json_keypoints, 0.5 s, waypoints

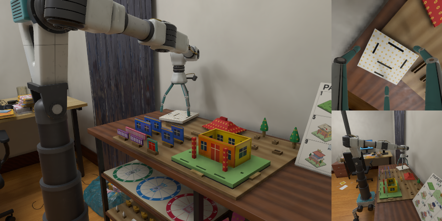R 673 67 63, 0 0 -100, -97 -25 0, 175, tips 0 -96 199, 83 48 199, -83 48 200. Base. Camera -267 -931 432, 62 74 -26, 76 -65 -4
{"arm": {"points": [673.7, 66.5, 183.0, 767.7, 91.1, 62.7, 578.8, 42.8, 63.2], "thumb": [0.0, -96.1, 199.3], "index": [83.2, 48.3, 199.2], "middle": [-83.3, 48.4, 199.8]}, "base": [0.0, 0.0, 0.000]}

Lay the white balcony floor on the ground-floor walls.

{"arm": {"points": [673.2, 65.7, 154.8, 768.2, 88.9, 35.1, 579.0, 42.3, 34.6], "index": [83.2, 48.5, 198.9], "middle": [-83.3, 48.5, 199.4]}}
